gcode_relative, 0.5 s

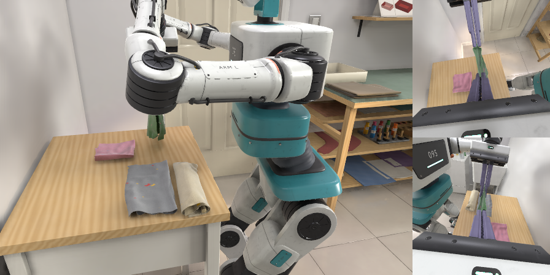R 394 -175 1077, -12 82 -56, 99 14 0, 2. L 379 -65 1062, 8 -58 -81, -99 -14 0, 3. Base. Camera 292 841 1270, -7 -91 -41, -100 8 0

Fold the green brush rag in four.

T1 G91 G1 X34.8 Y-21.9 Z-19.8 A6.6 B1.1 C0.3 S0.0
T2 G91 G1 X33.7 Y-17.1 Z-26.3 A4.6 B0.6 C0.0 S5.4
